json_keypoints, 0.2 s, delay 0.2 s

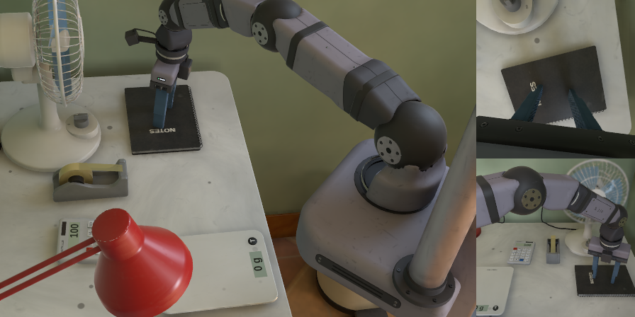R 634 -132 26, 8 3 -100, 38 -92 0, 57. Camera -145 872 1186, 35 -61 -71, -82 -57 8
{"arm": {"points": [624.3, -136.4, 145.5, 619.2, -96.4, 26.0, 648.8, -168.0, 25.9]}}

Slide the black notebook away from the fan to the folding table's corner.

{"arm": {"points": [618.5, -168.2, 139.6, 612.7, -128.2, 20.1, 642.1, -200.1, 19.8]}}
